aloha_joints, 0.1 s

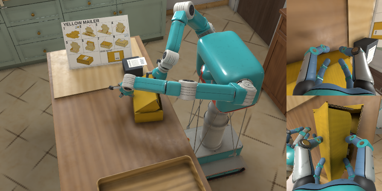R joints 149 19 -120 87 -53 55 129, 479 30 142, 44 -6 -90, -53 79 -31, 76, tips 0 -44 123, 44 0 123, 0 45 123, -45 0 123. L joints 111 21 -108 36 -24 68 -28, 625 -9 94, 3 -53 -84, 60 -67 44, 36, tips 0 25 123, 25 0 123, 0 -25 123, -25 0 123. Torso joints 325. Base. Camera 792 1161 1329, -15 -66 -73, -97 24 -2
[1.945, 0.366, -1.886, 0.625, -0.414, 1.186, -0.486, 0.29, 0.000, 0.025, 0.123, 0.025, 0.000, 0.123, 0.000, -0.025, 0.123, -0.025, 0.000, 0.123, 2.602, 0.337, -2.103, 1.523, -0.926, 0.966, 2.250, 0.60, 0.000, -0.044, 0.123, 0.044, 0.000, 0.123, 0.000, 0.045, 0.123, -0.045, 0.000, 0.123, 0.325, 0.000, 0.000, 0.000]

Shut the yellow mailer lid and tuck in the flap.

[1.943, 0.362, -1.885, 0.615, -0.413, 1.191, -0.488, 0.29, 0.000, 0.026, 0.123, 0.025, 0.000, 0.123, 0.000, -0.025, 0.123, -0.025, 0.000, 0.123, 2.597, 0.335, -2.104, 1.518, -0.925, 0.965, 2.248, 0.59, 0.000, -0.044, 0.123, 0.042, 0.000, 0.124, 0.000, 0.044, 0.123, -0.044, 0.000, 0.123, 0.325, 0.000, 0.000, 0.000]
